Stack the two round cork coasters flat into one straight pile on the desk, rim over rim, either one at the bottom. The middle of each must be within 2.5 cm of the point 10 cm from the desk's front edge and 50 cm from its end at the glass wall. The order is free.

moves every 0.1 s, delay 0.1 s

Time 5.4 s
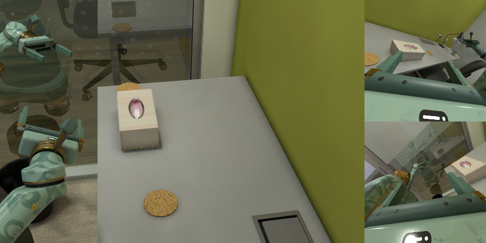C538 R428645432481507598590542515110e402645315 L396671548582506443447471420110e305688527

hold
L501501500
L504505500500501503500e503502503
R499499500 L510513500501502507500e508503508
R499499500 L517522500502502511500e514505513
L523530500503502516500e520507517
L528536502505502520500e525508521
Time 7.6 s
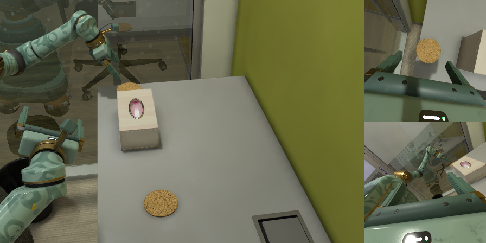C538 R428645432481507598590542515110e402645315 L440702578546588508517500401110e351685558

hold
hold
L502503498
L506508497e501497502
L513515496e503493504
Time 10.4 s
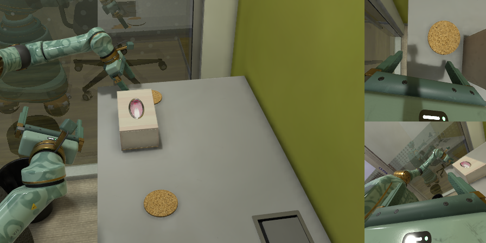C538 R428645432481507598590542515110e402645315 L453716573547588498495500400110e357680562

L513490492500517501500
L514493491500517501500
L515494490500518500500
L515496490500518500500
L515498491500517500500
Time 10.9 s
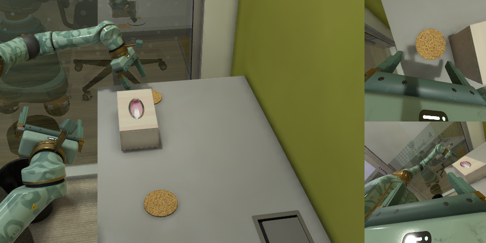C538 R428645432481507598590542515110e402645315 L461713569543588483463500407110e367671565

L515500491500517500500e522483502
L515501490500517500500e522485500
L514503492500517500500
L512504493500516500500
L510505495500514500500
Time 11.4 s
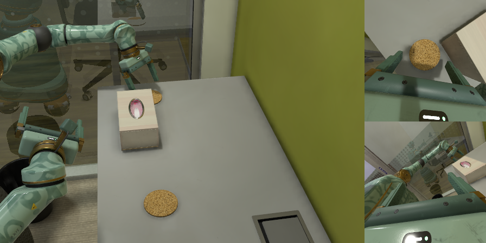C538 R428645432481507598590542515110e402645315 L469714564536588470437500423110e379664565

L508505495500511500500
L506504496500508500500
L503503497500505500500
hold
hold
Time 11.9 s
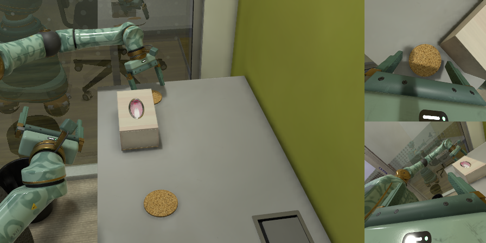C538 R428645432481507598590542515110e402645315 L472716562532588466427500432110e385667562

hold
L500501498500503500500
L499504496500506500500
L499508496500508500500
L499509498500509500500
L499509498500508500500
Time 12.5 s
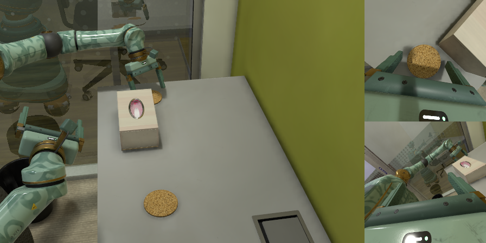C538 R428645432481507598590542515110e402645315 L472718561529588463421500439110e387669561

L499508499500505500500
L499506500
L499504500500501500500
hold
hold
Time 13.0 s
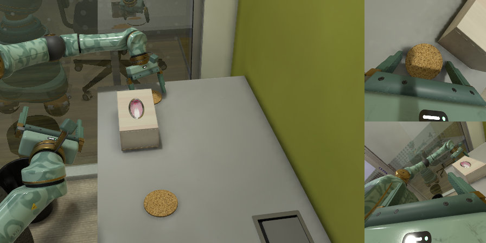C538 R428645432481507598590542515110e402645315 L472722561526588461417500444110e388670560

hold
L499500500
L499502500
L500503500
L500499500
hold
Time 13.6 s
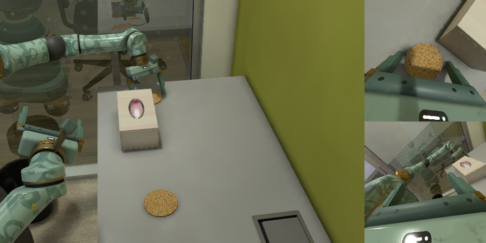C538 R427645432481507598590542515110e402645315 L472722561526588461417500444110e389671560

hold
hold
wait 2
L499500500500500500476
hold
L500499500
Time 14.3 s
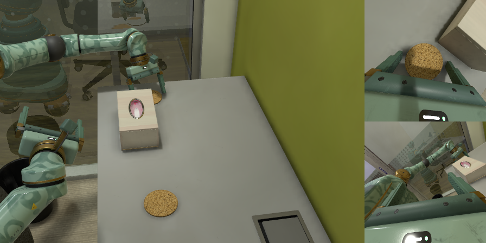C538 R428645432481507598590542515110e402645315 L472722561526588461417500444095e388670560

hold
hold
hold
L499494501500499500500
L499487503
L499474505500497500500
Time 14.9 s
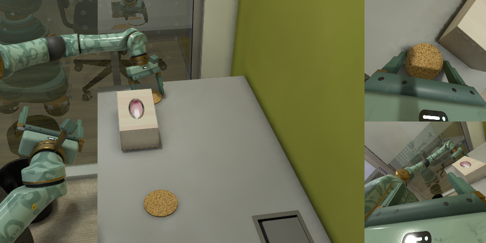C538 R428645432481507598590542515110e402645315 L472721561527588461418500443095e388669560

L499462506500496500500
L498451503500495500500
L497447498500494500500
L497450484500494500500
L496457470500494499500
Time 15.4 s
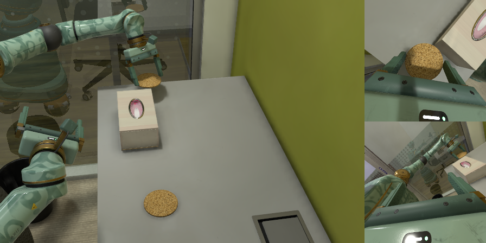C538 R428645432481507598590542515110e402645315 L471699562529588464423500436095e385659564

L496468457500494499500
L496478449499494499500
L497486445499494500500e499503500
L497491444499494500500e506511497
L497495443498494499500e512516494
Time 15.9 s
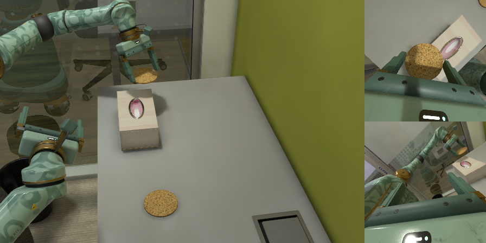C538 R428645432481507598590542515110e402645315 L469686538533589468430500428095e382657565

L497496443499494499500
L496498443499494499500
L497499444499494499500
L496502444499494500500
L496504444499494500500
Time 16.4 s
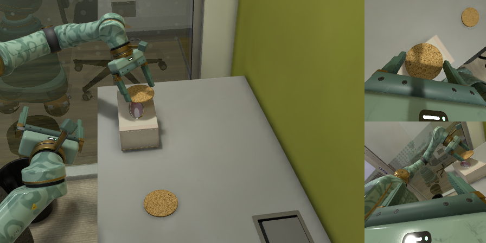C538 R428645432481507598590542515110e402645315 L468685508537588472439500421095e394666559

L497506444499494500500
L497508445499495500500
L496513446499495499500
L496518447499494499500e527508474
L496525451500494500500e524502477
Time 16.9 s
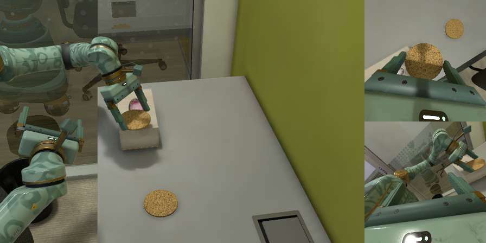C538 R428645432481507598590542515110e402645315 L467691479540588476448500414095e410674545

L497532458500494500500e519500480
L497541469499495500500e511503486
L498546479499495500500e505505492
L499543489499495500500e501506496
L499536496499496500500
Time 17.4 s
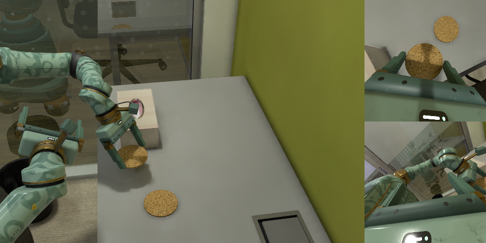C538 R428645432481507598590542515110e402645315 L467710462543588480458500409095e416675538

L499525500
L499515501500499500500
L499507501
hold
hold
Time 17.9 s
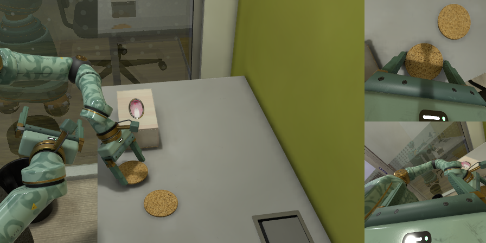C538 R428645432481507598590542515110e402645315 L467720461543588481461500408095e415679538

hold
L499501500
L499503500
L500505500
L500505500
L499505500
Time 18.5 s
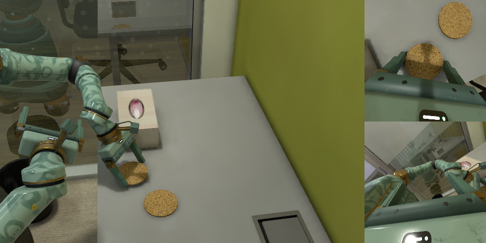C538 R428645432481507598590542515110e402645315 L467722461543588481461500408095e414680538

L499505500
L500506500
L500499500
hold
hold
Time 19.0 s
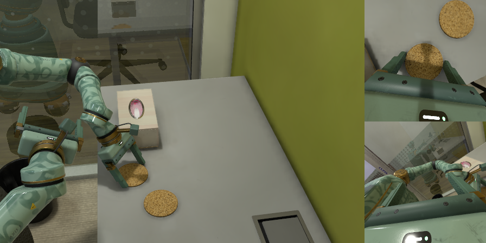C538 R428645432481507598590542515110e402645315 L467723461543588482461500408095e414680538

hold
hold
hold
L499500500500500500515
hold
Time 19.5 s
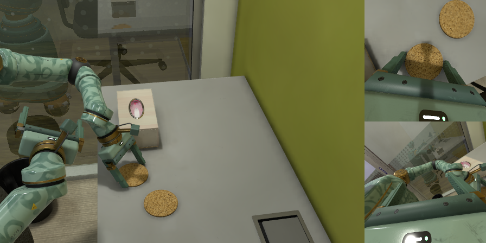C538 R428645432481507598590542515110e402645315 L467723461543588482461500408108e414680538

hold
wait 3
L500494500
L502487498
L508478491500500499500e514485493
L515474483e521480485
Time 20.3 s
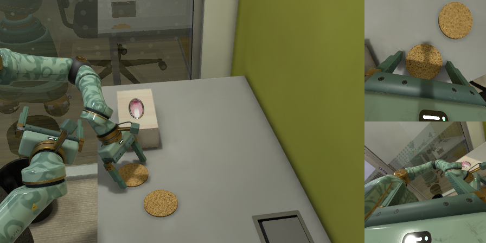C538 R428645432481507598590542515110e402645315 L467719460543588481461500408110e417677536

L524476472500499499500e528477475
L531483464499500499500e530477466
L534492460499500499500e528480461
L533498461e522486459
L528503466500500498500e516492463
